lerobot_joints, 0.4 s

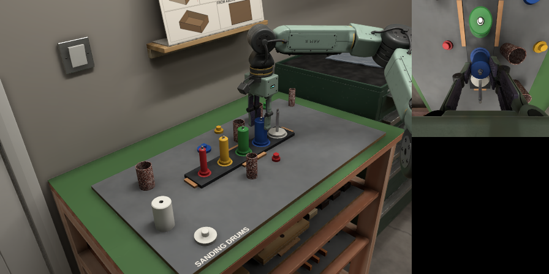R joints 55 110 -78 106 -68 95 -36, 685 12 97, 0 0 -100, 100 0 0, 37. Torso joints 611. Base. Camera 43 733 579, 69 -54 -48, -65 -76 -7
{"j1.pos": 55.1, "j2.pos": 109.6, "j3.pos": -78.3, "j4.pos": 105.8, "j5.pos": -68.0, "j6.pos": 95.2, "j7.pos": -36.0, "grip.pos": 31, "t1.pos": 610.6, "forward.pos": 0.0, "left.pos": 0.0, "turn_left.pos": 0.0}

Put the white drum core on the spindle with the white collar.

{"j1.pos": 55.1, "j2.pos": 109.6, "j3.pos": -78.3, "j4.pos": 105.8, "j5.pos": -68.0, "j6.pos": 95.2, "j7.pos": -36.1, "grip.pos": 42, "t1.pos": 610.5, "forward.pos": 0.1, "left.pos": 0.0, "turn_left.pos": 0.0}
